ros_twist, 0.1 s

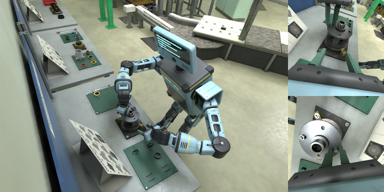R 550 3 131, 0 0 -100, 81 59 0, 21. L 483 155 122, 12 -85 -51, -99 -14 0, 64. Base. Camera 900 770 1134, -40 -60 -69, -86 51 5

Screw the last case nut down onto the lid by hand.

right_twist: {linear: {x: 0.000, y: -0.001, z: 0.000}, angular: {x: 0.04, y: -0.02, z: 2.08}}
right_gripper: {position: 0.021}
left_twist: {linear: {x: 0.000, y: 0.000, z: 0.000}, angular: {x: 0.00, y: 0.00, z: 0.00}}
left_gripper: {position: 0.064}
cmd_vel: {linear: {x: 0.000, y: 0.000}, angular: {z: 0.00}}
